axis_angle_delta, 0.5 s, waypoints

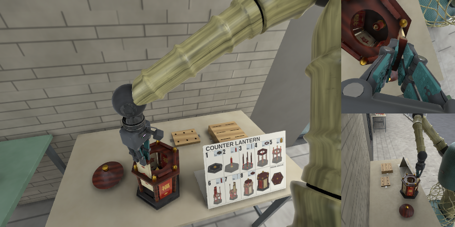R 471 -8 325, -1 -1 -100, -71 71 0, 11. Base. Head -15 37. Camera 133 -24 763, 77 -20 -61, -26 -97 0

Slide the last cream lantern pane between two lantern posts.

position: 0.0 0.0 -7.2; rotation: 0.46 -0.88 0.14 0.2; gripper: 0.0
base: 0.0 0.0 0.0
